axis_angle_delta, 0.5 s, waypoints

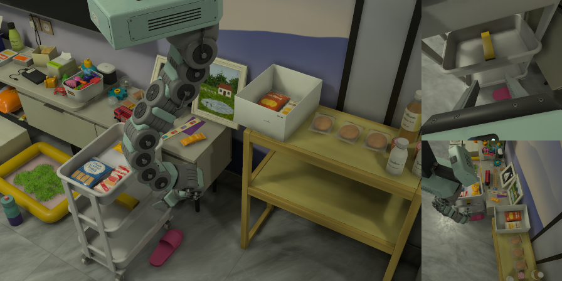R 17 192 438, -34 61 -72, 87 49 0, 62. Base. Camera -392 -1079 1843, 35 69 -64, 88 -47 -2

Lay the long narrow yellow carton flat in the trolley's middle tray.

position: 0.2 -0.5 0.1
base: 0.0 0.0 0.0
